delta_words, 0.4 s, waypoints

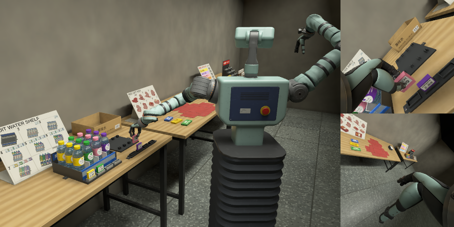R 801 148 1750, 0 100 0, -2 0 100, 81, tips 13 -10 103, 18 89 104, 3 90 105. L -216 653 1597, -13 99 7, 87 15 -48, 8, tips 13 -28 105, 18 -48 106, 4 -49 105. Base. Camera 759, 0 30 95, 100 0 0

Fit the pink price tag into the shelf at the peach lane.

R right 0t500500500 L left 80 down 1 near 144 tipnear 1 tipright 1 close 8t501490497i499506498m500503499 B500500500
